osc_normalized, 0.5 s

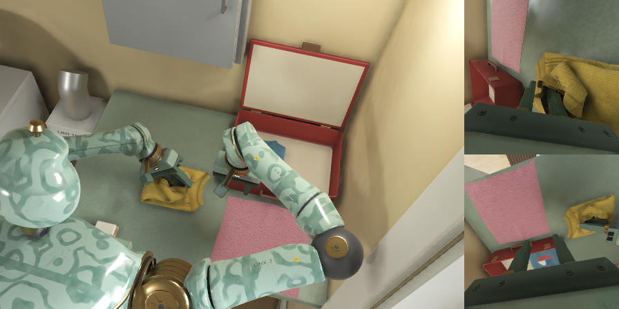R 420 -296 191, 9 0 -100, 1 100 0, 45. L 476 -141 42, -1 -67 -74, 0 74 -67, 24. Base. Camera -136 -354 1114, 57 8 -81, 25 -96 8

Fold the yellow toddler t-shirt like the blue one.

[0.000, 0.000, 0.000, 0.000, 0.000, 0.000, 0.19, -0.004, -0.063, 0.055, 0.063, -0.007, 0.013, 0.56, 0.000, 0.000, 0.000]
